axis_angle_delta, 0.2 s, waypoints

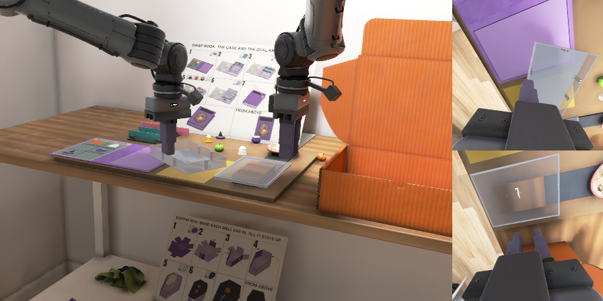R 183 -261 87, 0 0 -100, 100 0 0, 28. L 162 22 52, 0 0 -100, 88 -47 0, 0. Base. Camera -810 -559 376, 88 39 -28, 42 -91 3

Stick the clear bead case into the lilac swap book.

right position: 0.0 0.0 0.0
left position: 0.0 0.1 0.1; rotation: -0.41 -0.66 0.63 0.1; gripper: 2.2
base: 0.0 0.0 0.0
